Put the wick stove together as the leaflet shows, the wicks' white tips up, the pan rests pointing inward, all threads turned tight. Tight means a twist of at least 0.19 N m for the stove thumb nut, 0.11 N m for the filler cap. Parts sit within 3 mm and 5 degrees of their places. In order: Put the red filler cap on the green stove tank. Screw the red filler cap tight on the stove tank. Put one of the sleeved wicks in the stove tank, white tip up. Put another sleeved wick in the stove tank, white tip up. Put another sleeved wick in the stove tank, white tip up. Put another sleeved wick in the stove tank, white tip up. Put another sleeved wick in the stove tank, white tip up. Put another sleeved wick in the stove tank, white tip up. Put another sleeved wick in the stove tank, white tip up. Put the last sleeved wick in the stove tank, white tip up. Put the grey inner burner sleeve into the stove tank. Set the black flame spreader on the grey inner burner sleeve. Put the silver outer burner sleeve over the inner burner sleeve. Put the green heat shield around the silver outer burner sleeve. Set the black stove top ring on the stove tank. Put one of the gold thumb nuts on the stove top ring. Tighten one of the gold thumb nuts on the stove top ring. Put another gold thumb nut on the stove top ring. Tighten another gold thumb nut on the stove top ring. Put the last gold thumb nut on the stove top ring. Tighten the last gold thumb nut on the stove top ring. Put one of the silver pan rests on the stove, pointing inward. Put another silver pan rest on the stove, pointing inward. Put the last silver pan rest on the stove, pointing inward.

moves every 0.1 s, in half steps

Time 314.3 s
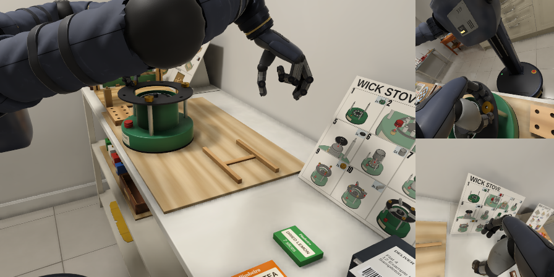C526 R544555424500600501599500488056t515511624i524582625m506582626r490540566l479539560e491513351 L443574508498600499530502595020t515471624i525436626m506436626r490458556l478458551e379529547

L496500502500408500500t500503500i500497500m500496500
L496498499500396497500t500504500i500496500m500496500
L496500499500394500500t500502500e403490510
L498500499500396500500
L500498497500402497500e426480498
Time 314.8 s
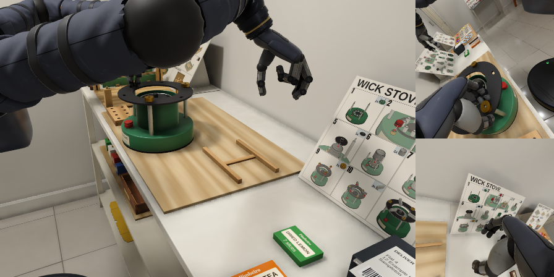C526 R543555425500600501599500488056t515511624i524582625m506582626r490540566l479539560e491513351 L442575508498600499442500582028t514475624i525432626m506431626r490458556l478458551e356527551

L500498497498412496500
L500498497498420499500i500498500r500500501l500501501
L500498497498422499500i499499500r500501504l500500503
L500498497498422499500r500501504e491478495
L500500497500422500500r500501504l500500503
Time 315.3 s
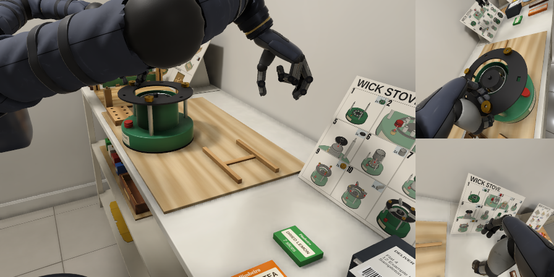C526 R543555425500600501599500488056t515511624i524582625m506582626r490540566l479539560e491513351 L442574508501600498401501517029t514475624i524430626m506431626r490459560l478458554e346522549

L501500498500420500500r500501504l501503503e533464493
L501500498500416500500r500501504l501502503
L501498498500410500500r500500502l501501503
L503500500500402500500r500500501e601454478
L504500498502396501500r500500501
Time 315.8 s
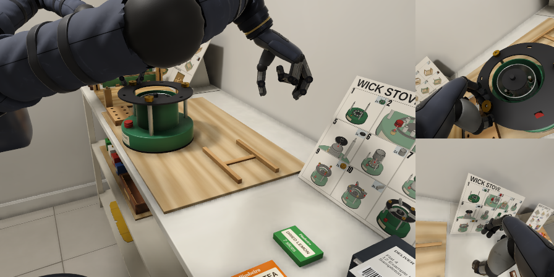C526 R543555425500600501599500488056t515511624i524582625m506582626r490540566l479539560e491513351 L442575508502600499421501439029t514475624i524430626m506431626r490460564l479461558e362512547

L504500498502394501500t501501500l500500501
L501500498500394503500i500501500r500500501e611470455
L500500500500396503500e598470450
L500500500500396503500l500500501e583450436
L500502500500394503500e569446432
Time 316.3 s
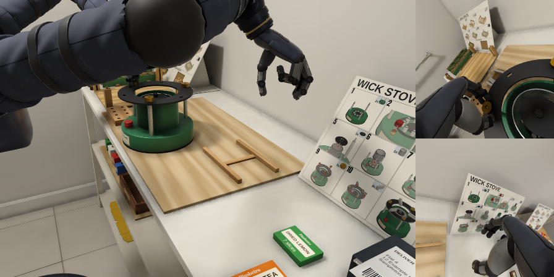C526 R543555425500600501599500488056t515511624i524582625m506582626r490540566l479539560e491513351 L443575508502600501507501400029t515476624i524431626m506431626r490460565l479461559e390501534

L501498498500414503500e547456443
L501498498499456502500
hold
hold
hold
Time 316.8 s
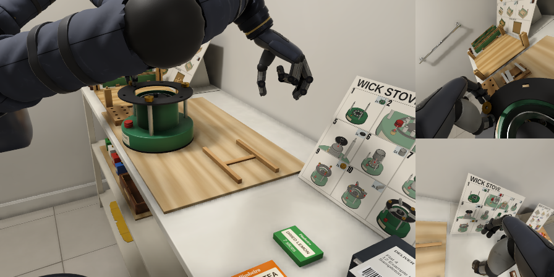C526 R543555425500600501599500488056t515511624i524582625m506582626r490540566l479539560e491513351 L443574508501600502545501411029t515476624i524431626m506431626r490460566l479461560e396496527

L500500497500502500500t500495500i500507500m500506500
L501500498500504500500
L500500500i500507499m500506499
L499500502500504500500t500496500i500502499m500504500
L500500500t500494499i499506499m500503499
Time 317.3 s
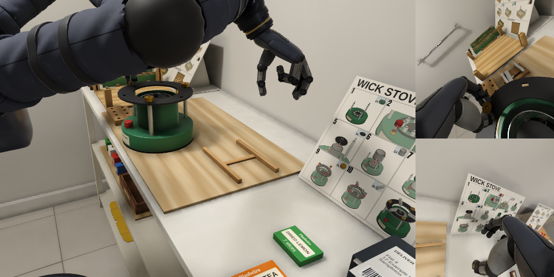C526 R543555425500600501599500488056t515511624i524582625m506582626r490540566l479539560e491513351 L443574508501600501543501410020t515472625i524437626m506437625r490460566l479461560e395496528

L501500498500510500500t501483495i498510497m499507497r500499498l500500498
L500500500500544500500t502480493i498512496m499508496r500500497l501500497
L498500499500580500500e454490523
L497498500500596500500t502480494i498513496m500509497r500500497l501499497
L497498500500598500500t502479493i498514495m500510496r500500497
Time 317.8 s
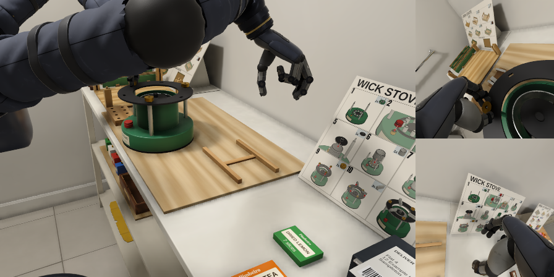C526 R543555425500600501599500488056t515511624i524582625m506582626r490540566l479539560e491513351 L443575508501600501493501400017t516470624i524437626m506439625r491460562l479460556e387495532

L497498500500600500500t501476492i498516495m500511496l500500498e410516546
L497500500498600499500t501474490i497517494m500511495r500500497l500500498
L497500500498600499500m500511495l500500498e391540544
L497498500498598499500t501476491i497516495r499499497l500499498
L497498500501592498500t501478492i497515495m500510496l500499498
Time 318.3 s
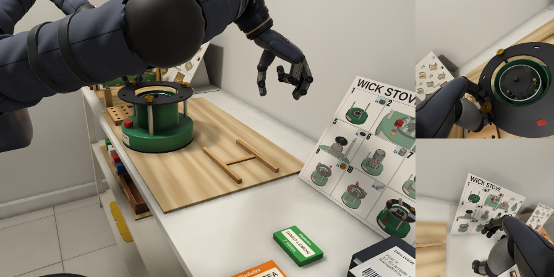C526 R543555425500600501599500488056t515511624i524582625m506582626r490540566l479539560e491513351 L443575508501600500420500440016t516469624i524437626m506439625r491460558l479460553e360503544

L497500500500586497500t501479493m500509496
L499500502498580499500t500481493i497513495r500499499l500499499e444534510
L499498502499574502500t500483494i498513496m499508496r500498499
L499498502499570502500t500484495m499507497e479536511
L499500502497572500500t499483494i498514495m500508496e492558517
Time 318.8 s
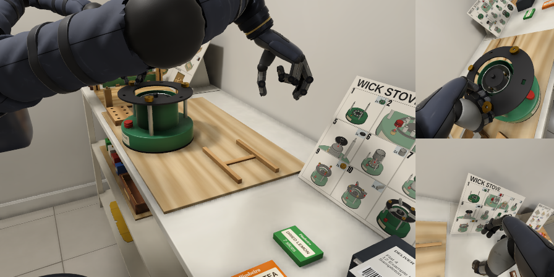C526 R544555424500600501599500488056t515511624i524582625m506582626r490540566l479539560e491513351 L443575508500600499402501519016t517469624i524437626m505439625r490457556l478458551e347514548

L499500502497574500500t498482494e506566518
L499498502500576500500e524562514
L499498502499586502500t496479493i497516495m500509497e541556512
L498500499499596502500t496477491i497518494m500510496
L498500499499600502500
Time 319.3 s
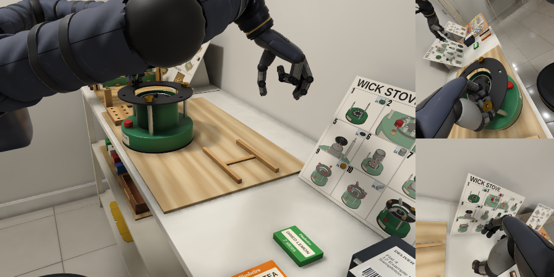C526 R544555425500600501599500488056t515511624i524582625m506582626r490540566l479539560e491513351 L443575509500600499443501582015t521468624i524436626m505440625r490457556l478458551e356528551

L497500498499592502500t493480492m500508496e578508495
L494498498499556502500t490482493i497516495m501507497
L494498498499522502500t486483493m501504498
Lt484483494i497515495m501502499
Lt488484494m501501499
